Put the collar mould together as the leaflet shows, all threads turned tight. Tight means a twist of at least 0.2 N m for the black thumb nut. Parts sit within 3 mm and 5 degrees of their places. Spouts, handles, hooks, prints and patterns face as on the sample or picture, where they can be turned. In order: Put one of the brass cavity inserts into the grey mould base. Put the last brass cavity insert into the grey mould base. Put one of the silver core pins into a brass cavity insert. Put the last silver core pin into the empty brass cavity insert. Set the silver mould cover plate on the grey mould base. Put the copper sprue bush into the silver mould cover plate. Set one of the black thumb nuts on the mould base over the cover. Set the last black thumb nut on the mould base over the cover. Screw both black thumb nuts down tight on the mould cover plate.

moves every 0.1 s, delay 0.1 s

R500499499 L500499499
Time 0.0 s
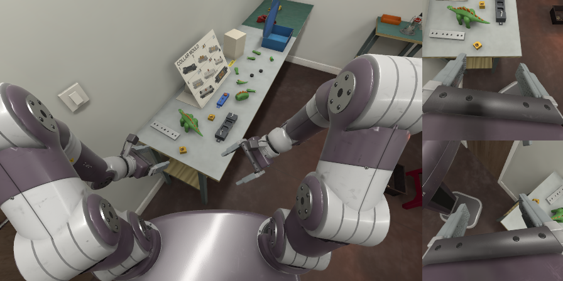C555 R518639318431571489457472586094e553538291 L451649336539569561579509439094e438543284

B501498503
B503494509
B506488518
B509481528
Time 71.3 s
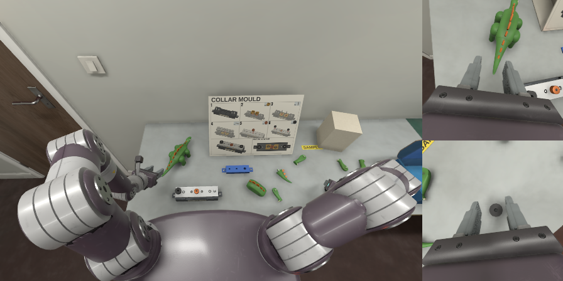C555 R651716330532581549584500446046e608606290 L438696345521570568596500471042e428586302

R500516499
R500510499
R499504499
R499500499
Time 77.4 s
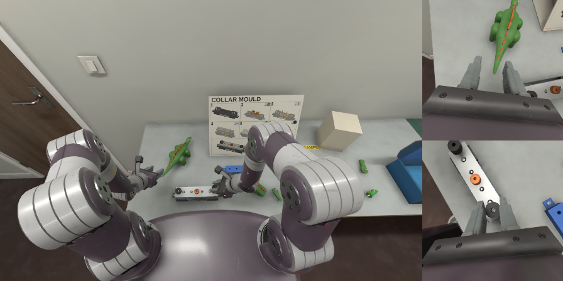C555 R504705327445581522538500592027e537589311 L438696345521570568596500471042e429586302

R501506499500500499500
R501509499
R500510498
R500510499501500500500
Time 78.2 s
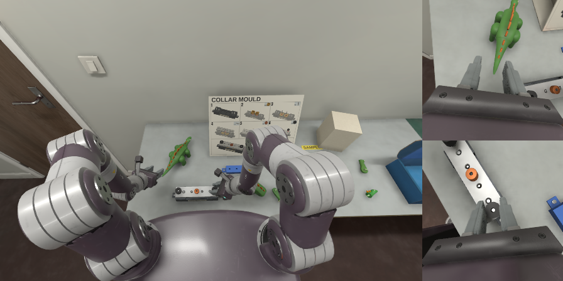C555 R504711327446581523538499592027e536595312 L438696345521570568596500471042e429586302

hold
R500503499500500500519 L503492498498500501509
R500501499 L506487495495501502500
R501493500500499499500 L512490490490502503500
R502484499501496497500 L518497486485502505500
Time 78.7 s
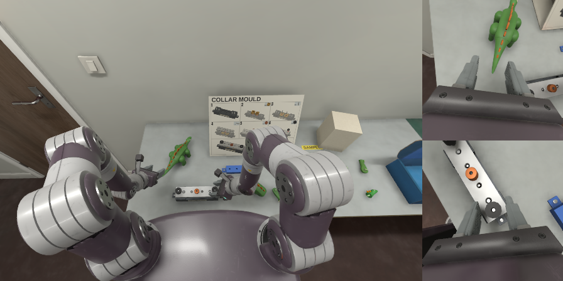C555 R504711327446581523538500592046e536596312 L440693344520573565596500471051e431582301

R504486498506482491500 L520500483483503506500
R506494498511466484500 L521501482483503506500
R507498499513457481500 L520501482482503506500
R508500499513455481500 L520502482482503506500
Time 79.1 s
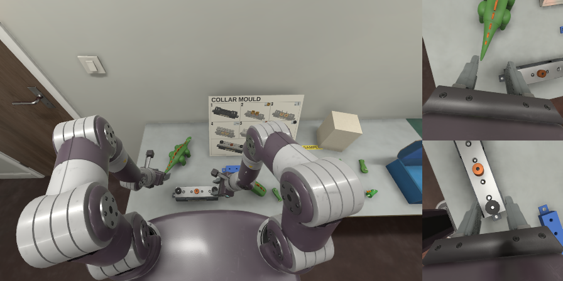C555 R505707327452586516511488599046e535588310 L448693338515588546594501467051e441574302

R509501499512454483500 L519502483483503506500
R509501498509454484500 L519503483483503506500e523495509
R509500499508454484500 L519507483483503507500
R508500499507454485500 L518514484484503507500
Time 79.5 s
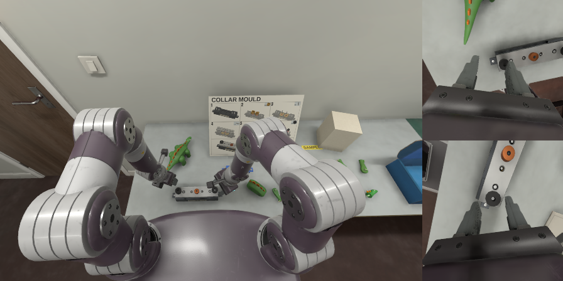C555 R509708326471595505441478578046e530585310 L456694330508598520593500463051e452570304

R508500500505453485500 L514523487487502505500
R508500500504452486500 L509528491492501503500
R507500500503450488500 L505523494496501501500
R505499499502449492500 L501513497
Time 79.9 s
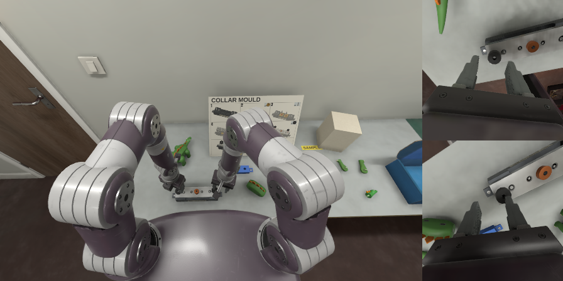C556 R512708326492600500402492517046e522582314 L462704325500600501592501460051e461578314

R502499498501448496500 L500506498
R501500498500450499500
R501500498500450500500
R501499499500449500500
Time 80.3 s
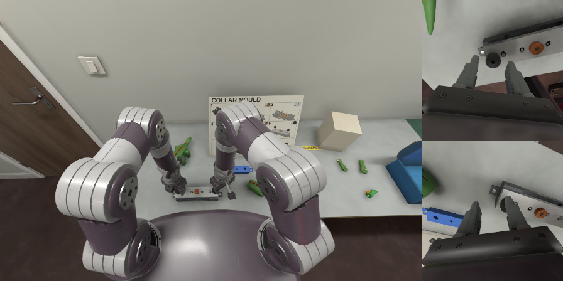C555 R513708326500600500418500443046e518582318 L463708324500600500591500460051e462582315

R500499499500449500500
R500500499500449500500
R500500499500448500500
R500499499500449500500
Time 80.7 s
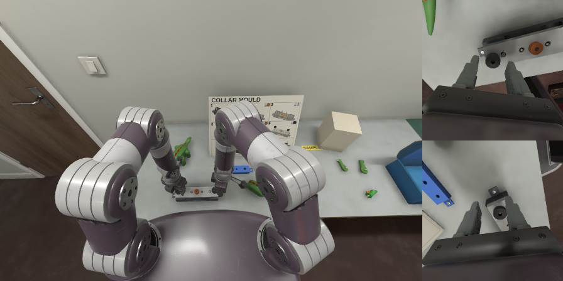C555 R513708326500600500483500401046e517582318 L463708324500600500591500460051e462582315

R500499499500450500500
R500500499500449501500
R501500498499449501500
R500499499500448500500
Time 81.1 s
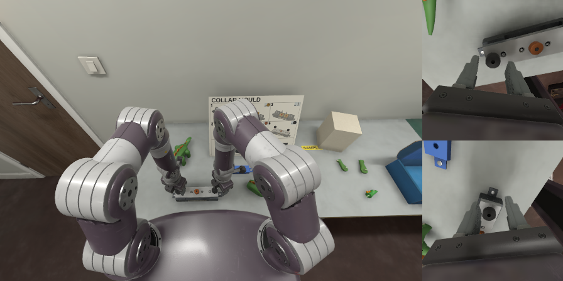C555 R513708326500600500557500418046e516582319 L463708324500600500591500460051e462582315

R500499499500449500500
R501499499500449500500
R501499499500449501500
R500500499500453501500
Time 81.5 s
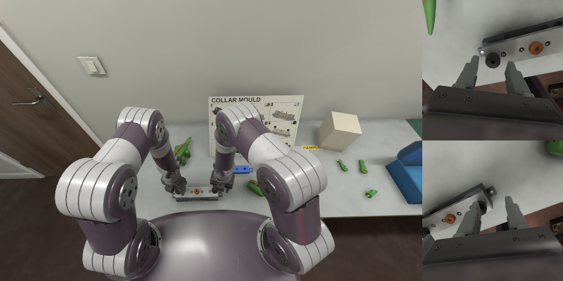C555 R513708326500600500599500483046e517582318 L463708325500600500591500460051e462582315

R500500500500471500500
R500499499500490500500
hold
hold
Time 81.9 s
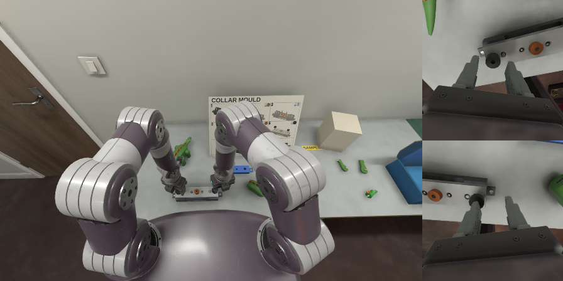C555 R513708326500600500596500529046e517582318 L463708324500600500591500460051e462582315

hold
hold
R492501498 L501501499500500501496
R484502497501500499500 L501504500
R482502497 L500508500501500500500
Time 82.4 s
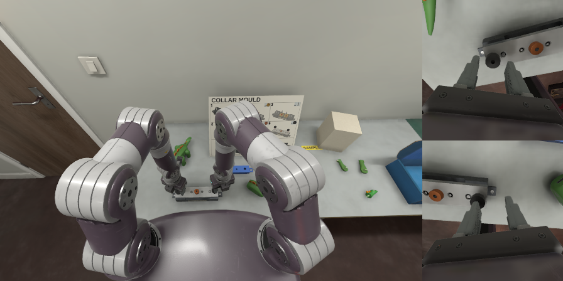C555 R512709326500600500596500528046e516582318 L463708324499600500591501460047e462582315

R486502498 L500511499
R493506498 L500510499
R498511499 L501508499
R501511499 L501504499
